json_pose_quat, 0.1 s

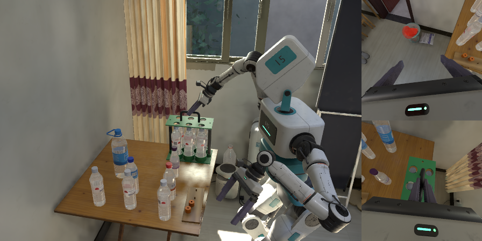R 455 -439 995, 56 -25 -79, -31 -95 7, 13. L 433 362 959, 57 10 -82, 17 -98 0, 128. Base. Camera 740 1317 1876, -12 -88 -46, -99 13 -1
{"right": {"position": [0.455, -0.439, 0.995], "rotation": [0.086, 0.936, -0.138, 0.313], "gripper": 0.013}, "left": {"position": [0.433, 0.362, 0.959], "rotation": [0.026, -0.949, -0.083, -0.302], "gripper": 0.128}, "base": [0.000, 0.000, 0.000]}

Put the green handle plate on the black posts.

{"right": {"position": [0.455, -0.440, 0.993], "rotation": [0.082, 0.936, -0.139, 0.313], "gripper": 0.000}}
